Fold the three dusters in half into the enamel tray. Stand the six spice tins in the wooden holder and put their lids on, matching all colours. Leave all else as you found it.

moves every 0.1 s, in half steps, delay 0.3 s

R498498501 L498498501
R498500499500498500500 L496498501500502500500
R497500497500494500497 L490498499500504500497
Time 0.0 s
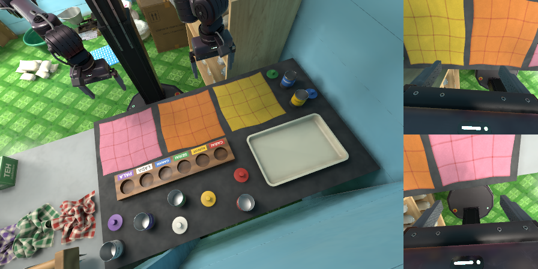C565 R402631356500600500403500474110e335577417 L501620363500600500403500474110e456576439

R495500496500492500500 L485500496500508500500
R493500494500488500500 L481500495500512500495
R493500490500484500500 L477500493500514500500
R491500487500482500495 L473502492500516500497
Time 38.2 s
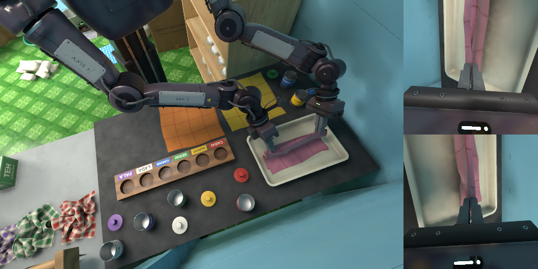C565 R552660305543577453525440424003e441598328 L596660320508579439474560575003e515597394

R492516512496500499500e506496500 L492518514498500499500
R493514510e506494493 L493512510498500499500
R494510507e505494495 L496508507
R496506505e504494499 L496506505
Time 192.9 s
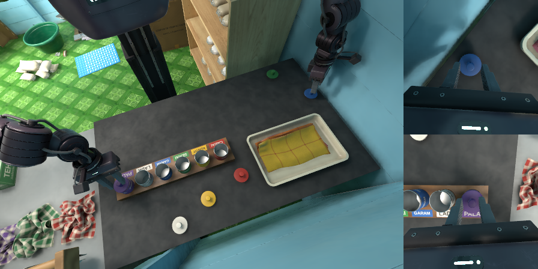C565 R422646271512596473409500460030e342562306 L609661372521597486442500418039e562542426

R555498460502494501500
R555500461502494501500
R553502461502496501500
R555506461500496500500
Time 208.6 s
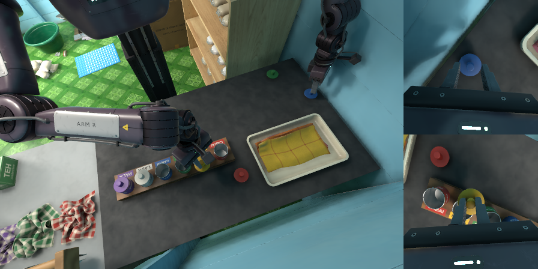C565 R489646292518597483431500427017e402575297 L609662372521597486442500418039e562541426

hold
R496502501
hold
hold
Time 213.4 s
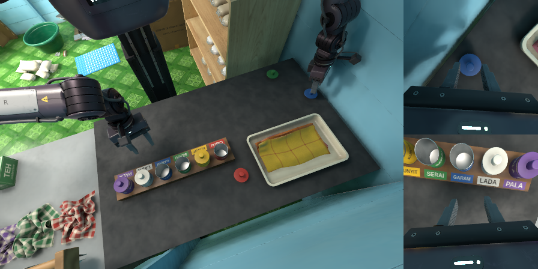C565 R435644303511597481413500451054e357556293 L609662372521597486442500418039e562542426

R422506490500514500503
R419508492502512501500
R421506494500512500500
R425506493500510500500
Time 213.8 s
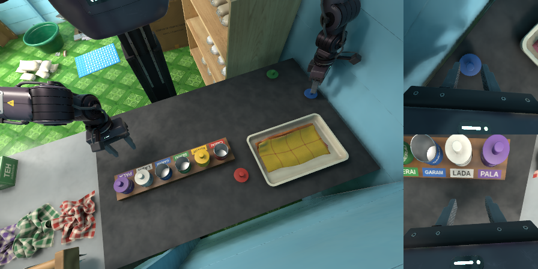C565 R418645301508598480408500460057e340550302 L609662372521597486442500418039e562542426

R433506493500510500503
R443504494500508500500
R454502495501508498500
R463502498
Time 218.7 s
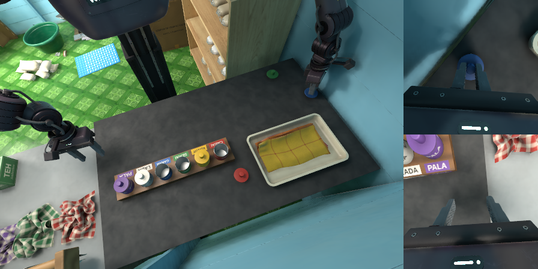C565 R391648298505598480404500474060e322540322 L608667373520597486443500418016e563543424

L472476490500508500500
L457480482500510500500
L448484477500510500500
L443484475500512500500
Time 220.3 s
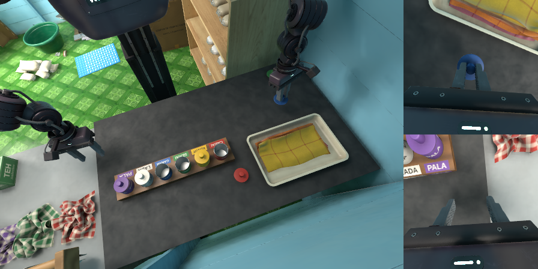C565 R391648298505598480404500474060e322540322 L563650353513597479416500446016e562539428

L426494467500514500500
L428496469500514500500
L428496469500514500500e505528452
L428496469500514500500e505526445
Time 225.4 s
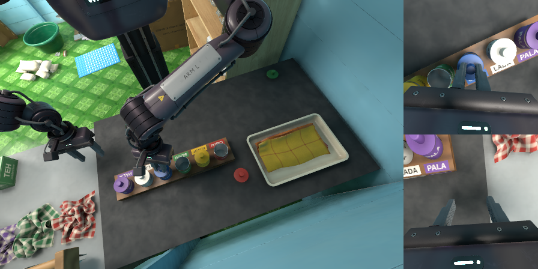C565 R391648298505598480404500474060e323540322 L454651286495597476402500518016e519565340

L499502502
L501502502
L501504502
hold
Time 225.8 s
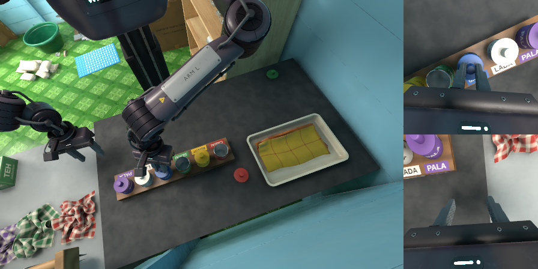C565 R391648298505598480404500474060e323540322 L454652286495597476402500518016e518566341

hold
L501502502500500500514
L501500502
hold
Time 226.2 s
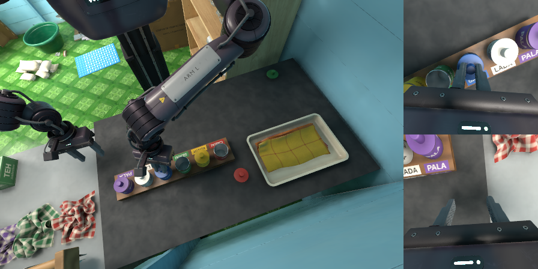C565 R391648298505598480404500474060e323540322 L454652286495597476402500519016e518566341

hold
hold
hold
hold
hold
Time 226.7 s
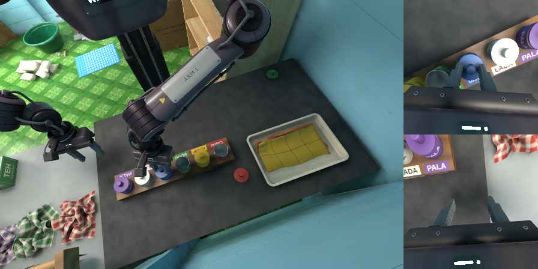C565 R391648298505598480404500474060e323540322 L454652286495597476402500519030e519566341

L501490502
L501482502
L501474502
L503472505
L506472510e505484495
L511474520501498498503
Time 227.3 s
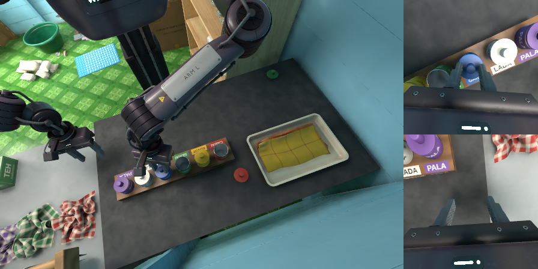C565 R391648298505598480404500474060e322540322 L454650286495597476402500518030e519565340

L520482531501494498500
L528490541500494500505
L535496552502492501500
L539496559502490501507
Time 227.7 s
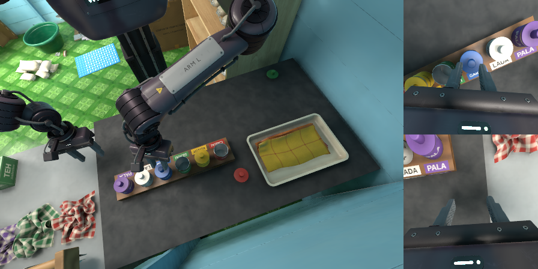C565 R391648298505598480404500474060e323540322 L455644288496597476402501517030e523562341

L542494564502490501500
L544494565502490499500e545486525
L549498562502490499500e549472524
L554502557502488501500e550480535
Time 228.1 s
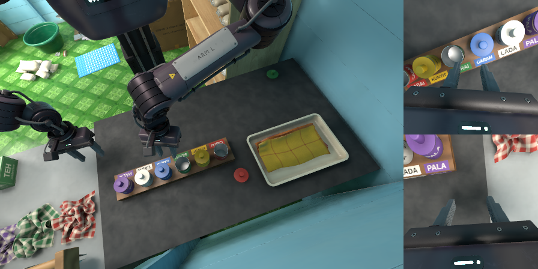C565 R391648298505598480404500474060e323540322 L463643300498597476401500511037e533564348

L557504556502488501500e551492546
L559506554502488501500e548494551
L559506554502488501500
L559504554502488501500
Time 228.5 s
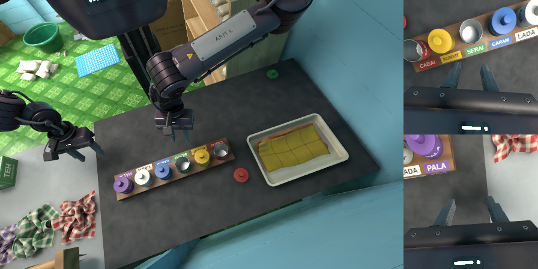C565 R391648298506598480404500474060e322540322 L474643313499597477400500502037e544560356

L559504554502488501500
L559506554502488501500
L559506554502488501500
L559504554502488499500
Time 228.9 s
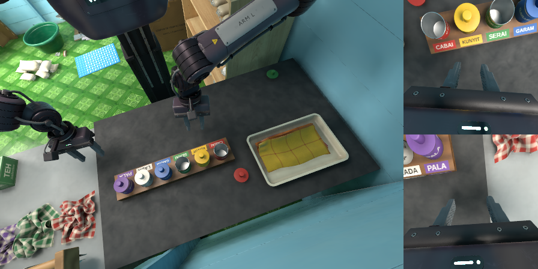C565 R391648298505598480404500474060e322539322 L487644324501598479400500493037e554558370

L559504554502488499500
L558506552502488501500
L559506554502488501500
L559504554502488501500
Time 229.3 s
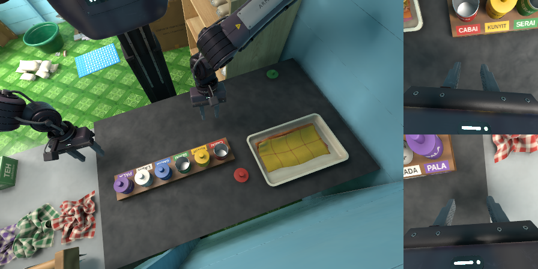C565 R391648298505598480404500474060e322539322 L500645336503598480401500484037e562555387

L557504554502488501500
L557506554502488501500
L557506554502488501500
L559504554502488501500
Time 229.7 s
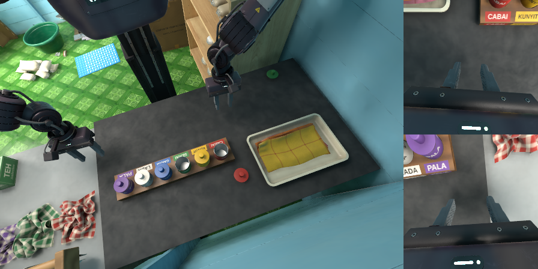C565 R391648298505598480404500474060e323539322 L514647347505598482403500474037e565549407

L558504552500488500500
L558504552500488500500
L557504554502488501500
L557506554502488501500
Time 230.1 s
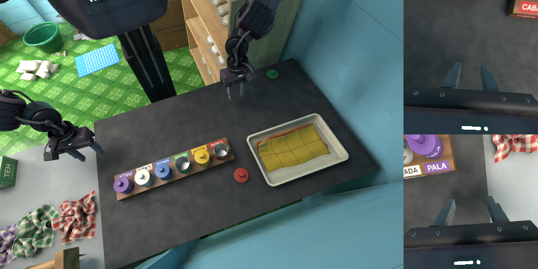C565 R391648298505598480404500474060e323539322 L527648359506599484406500466037e563541425

L557508556502488501500
L555508555502490501500
L555512555502490501500e478480540
L553514557502488501500e481486532
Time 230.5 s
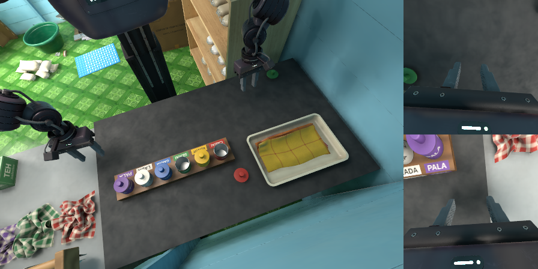C565 R391648298505598480404500474060e323540321 L540649371507599486410500457037e558533437

L553514557502488501500
L553514557502490501500
L549512554500490500500
L544512550500490500500
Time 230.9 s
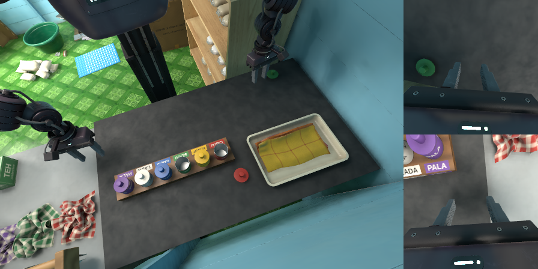C565 R391648298505598480404500474060e323540321 L552652383507599488414500449037e554528444

L541512547502492501500
L536512541502492501500
L532514534
L528516527500496500500
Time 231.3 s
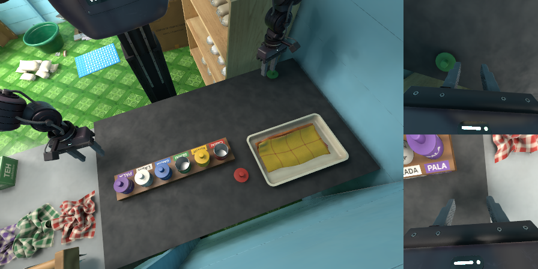C565 R391648298505598480404500474060e323540321 L563655394507599489418500443037e552526447

L521518523500496500500
L515518519
L511514513500498500500
L509510511
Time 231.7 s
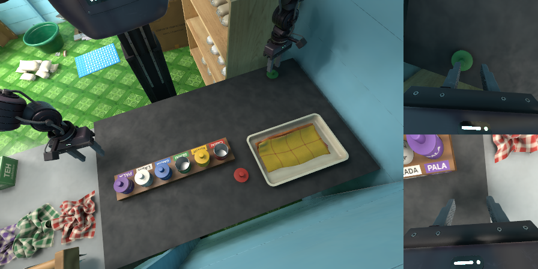C565 R391648298505598480404500474060e323540321 L570659401507599490420500440037e552526446

hold
L499500502
hold
hold
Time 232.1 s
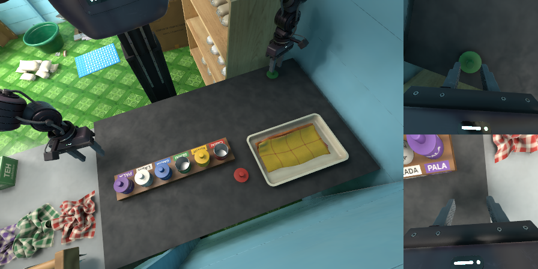C565 R391648298505598480404500474060e323540321 L572662404507599491421500439037e553527445

hold
hold
L496500499
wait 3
L498504501
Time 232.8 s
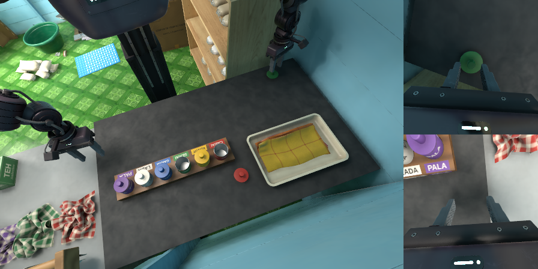C565 R391648298505598480404500474060e323540321 L572662403507599490421500439037e553527444

L498510501
L498514501
L499516502501498498500
L499516502
L497516503
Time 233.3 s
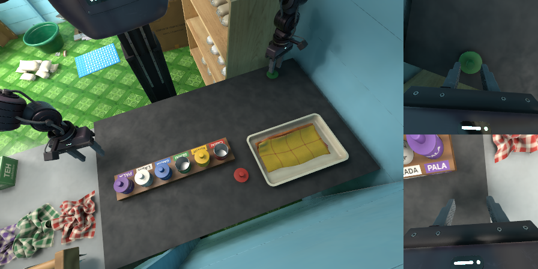C565 R391648298505598480404500474060e323540321 L572664403507599490421500439037e554528443

L497514503
L498512501
hold
hold
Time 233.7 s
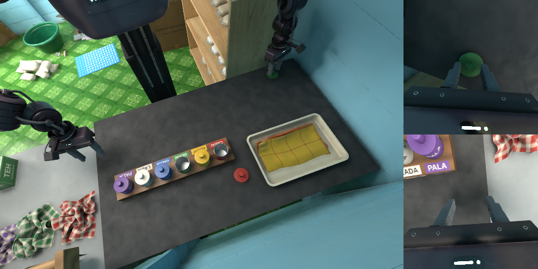C565 R391648298505598480404500474060e323540321 L572668404508599491421500438037e556531441

L498498499498500499472
hold
L498500501500500500500
hold
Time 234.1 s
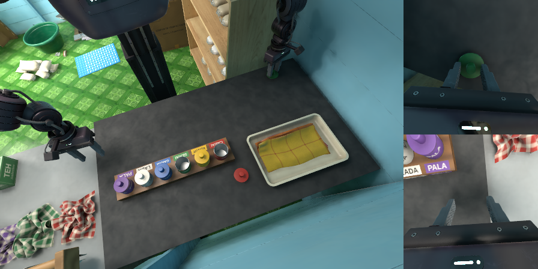C565 R391648298505598480404500474060e323540321 L572669404508599491421500438037e556531440

hold
hold
hold
hold
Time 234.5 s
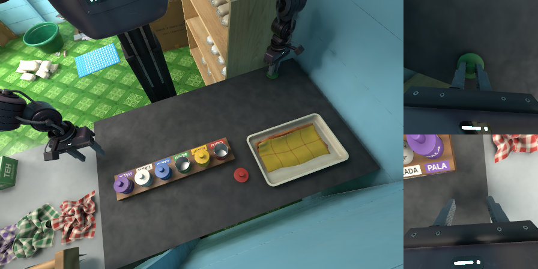C565 R391648298505598480404500474060e323540321 L572669404508599490421500438017e557531440

L498490499
L498482499
L498474499500502500500
L496468499
L491466493500502500500
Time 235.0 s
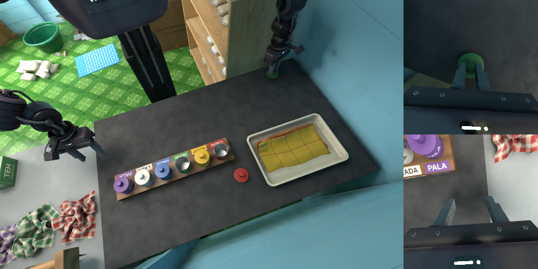C565 R391648298505598480404500474060e323540321 L571667403508599490421500438017e556530441

L485468487500504500500e486488519
L474476476500506500500e489498516
L462480464500506500500e496504505
L454482458500508500500e503502497
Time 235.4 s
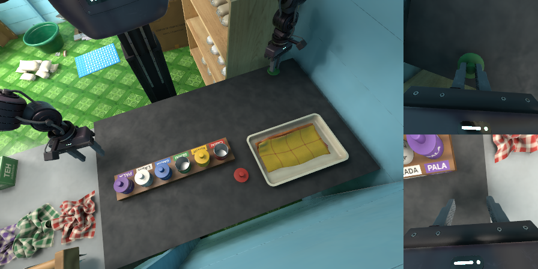C565 R391648298505598480404500474060e323540321 L570661402508599490420500440017e553526445

L449482454500510500500
L446480449500510500500
L446478449500510500500
L444478447500510500500
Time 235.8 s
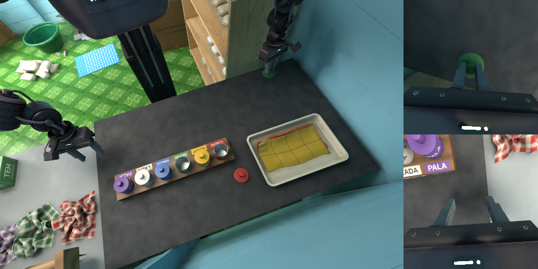C565 R391648298505598480404500474060e323539321 L560656393507599490416500445017e553527445

L444480449499510502500
L444480449499510502500
L444482449500510500500
L444486447500510500500
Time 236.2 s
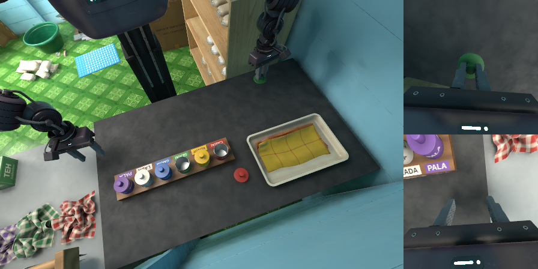C565 R391648298505598480404500474060e323539321 L548652381506599489412500452017e556530441

L444490447500512500500
L443492446500514500500
L444492447500514500500
L444494447500512500500
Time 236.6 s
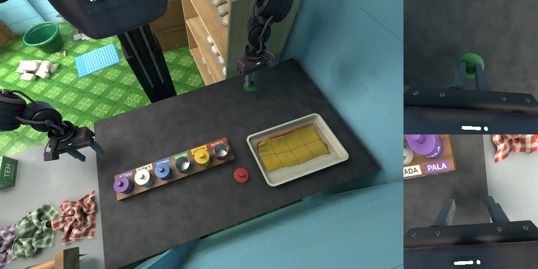C565 R391648298505598480404500474060e323539321 L536649369505599489409500459017e560536432

L443494446500512500500
L443494446500514500500
L444494447500514500500e505530410
L444494447500514500500e500526406
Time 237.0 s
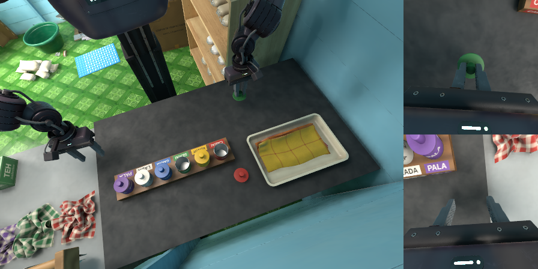C565 R391648298505598480404500474060e323539321 L524648356504599488405500469017e564545416

L444492447500512500500e493526409
L444492449500512500500e484526410
L444494447498514499500e479522413
L443494446498514499500
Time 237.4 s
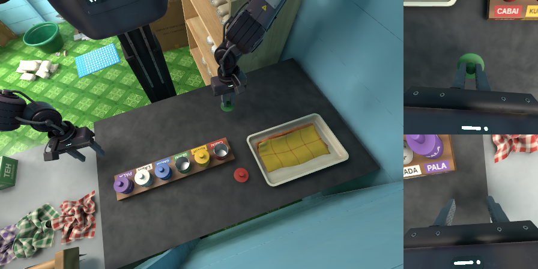C565 R391648298505598480404500474060e323540322 L511646344502599488402500479017e564551396

L444492447500514500500
L444492449500514500500
L444494447500512500500
L444494447500512500500e457500423
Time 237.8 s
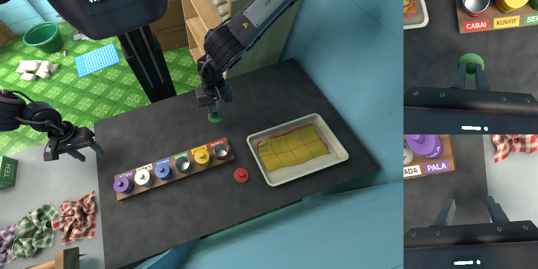C565 R391648298505598480404500474060e322540322 L499645332501599488401500489017e558556378

L444492447500514500500e456482421
L446492447498514499500e454484429
L449494446498512499500e452496441
L458500444499510502500e455502454
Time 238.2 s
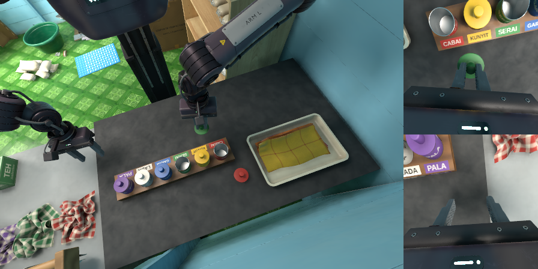C565 R391648298505598480404500474060e322539322 L486644319500599488400500500017e549556360

L467504441499510502500
L475506443500508500500
L479506448500506500500
L482504453498506501500
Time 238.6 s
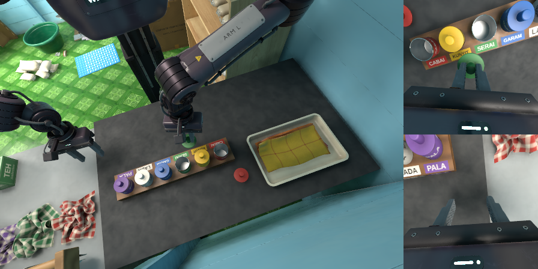C565 R391648298505598480404500474060e322539322 L476644306499599488400500508017e539556349

L484504460498506501500
L488508470
L491510479500502500500
L496514491
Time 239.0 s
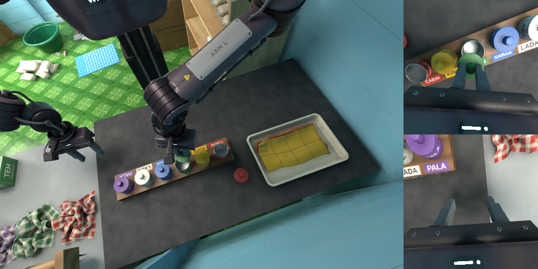C565 R391648298505598480404500474060e322540322 L472646295498599488401500513017e532556344

L499514498
L499508502498500499500
hold
hold
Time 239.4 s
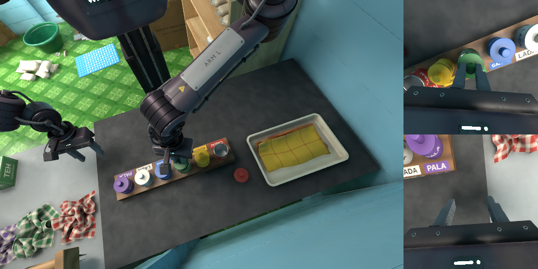C565 R391648298505598480404500474060e322540322 L471649292498599488401500514017e528557342

hold
hold
hold
L505498505
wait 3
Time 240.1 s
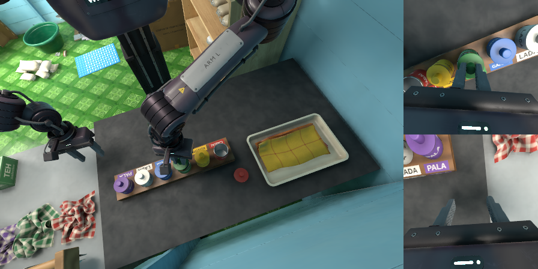C565 R391648298505598480404500474060e322540322 L471649292498599488401500514017e529557342

L502502501
L504504501502500501500
L503504503
L501504502
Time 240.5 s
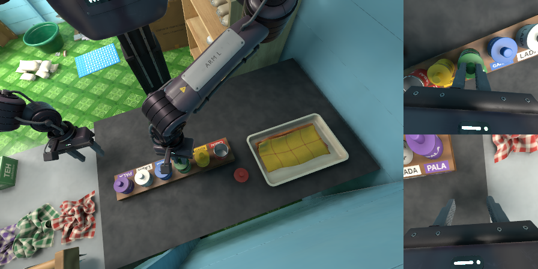C565 R391648298505598480404500474060e322540322 L471649292499599487401500514017e529558342

L501506502
L501506502
L501504502
L501504502
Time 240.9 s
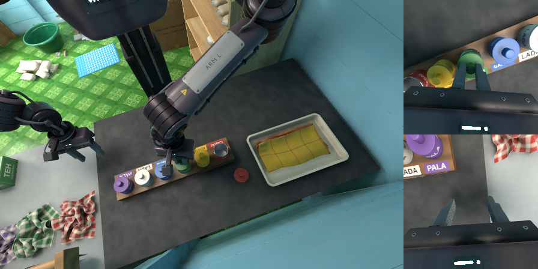C565 R391648298505598480404500474060e322540322 L471651292498599489401500514017e528558342

L499504502
L499504502
L501504502
L501504504
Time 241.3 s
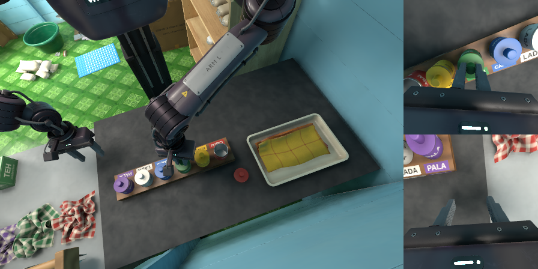C565 R391648298505598480404500474060e322540322 L471652292498599489401500514017e528559343

hold
L501504502
hold
hold
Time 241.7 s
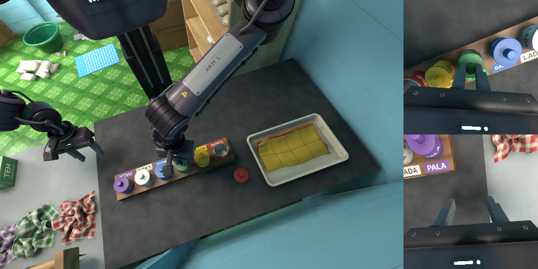C565 R391648298505598480404500474060e323540322 L471652292499599488401500514017e528559343

L501502502500500500513
L501500502
hold
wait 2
L501498504
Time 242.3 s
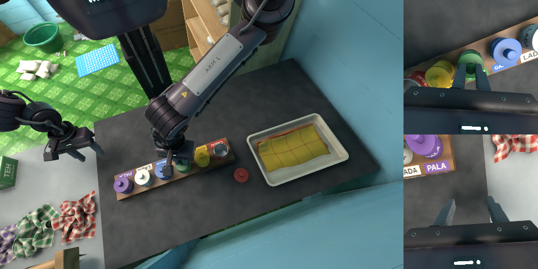C565 R391648298505598480404500474060e323540322 L471652292499599488401500514020e528559342

hold
hold
hold
L501488502
